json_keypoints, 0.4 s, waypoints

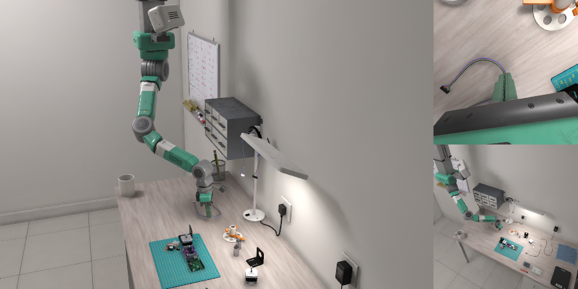R 518 108 36, 5 11 -99, 92 -40 1, 2. Base. Camera 2054 -397 1008, -88 31 -36, 33 94 0
{"arm": {"points": [511.7, 94.7, 155.5, 507.9, 111.9, 36.3, 528.0, 103.2, 36.4]}, "base": [0.0, 0.0, 0.000]}

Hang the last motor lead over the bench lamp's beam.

{"arm": {"points": [468.9, 77.2, 227.0, 472.7, 117.0, 113.2, 495.3, 107.2, 113.2]}, "base": [0.1, 0.0, 0.000]}
